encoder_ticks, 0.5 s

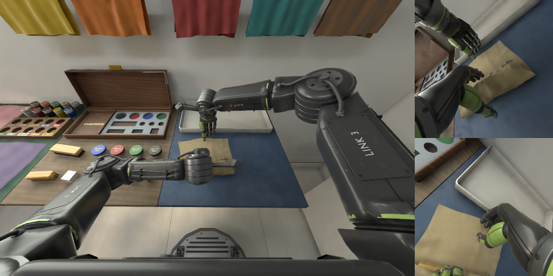R joints 100 6 -118 75 -91 60 -109, 536 15 844, -31 0 -95, 95 1 -31, 23, tips 15 29 124, 21 70 126, 4 64 125, -12 65 122, -28 67 109. L joints 54 19 -78 126 21 -112 88, 375 12 834, 2 0 -100, -100 -6 -2, 93, tips 15 7 124, 21 -101 126, 4 -101 125, -12 -101 122, -27 -99 105. Torso joints 364. Base. Head 0 49. Camera 101 0 1329, 66 0 -75, 0 -100 0
3190,2119,707,2904,1010,2727,810,23,15,29,124,21,70,126,4,64,125,-12,65,122,-28,67,109,2667,2259,1158,3481,2287,777,3051,93,15,7,124,21,-101,126,4,-101,125,-12,-101,122,-27,-99,105,364,0,0,2048,2049,2602

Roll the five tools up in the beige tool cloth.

3232,2185,697,3005,963,2697,827,43,15,18,124,21,76,125,4,76,125,-12,76,122,-28,79,109,2758,2292,1155,3519,2390,778,3085,66,15,-7,124,21,-87,125,4,-86,125,-12,-88,122,-27,-82,109,364,0,0,2048,2049,2602
